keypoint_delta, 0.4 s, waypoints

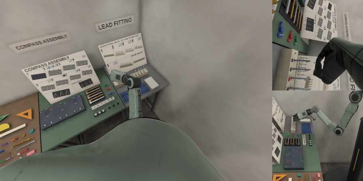R -148 601 552, -5 61 79, -98 -19 8, 0, tips 21 49 128, 25 63 130, 8 53 81, -13 50 73. Base. Head 14 56. Camera 1532, 0 83 56, 100 0 0

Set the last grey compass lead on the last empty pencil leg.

R486509522503508493494506494t501502499i500499500m500500499r500500499 B500500500 E499500
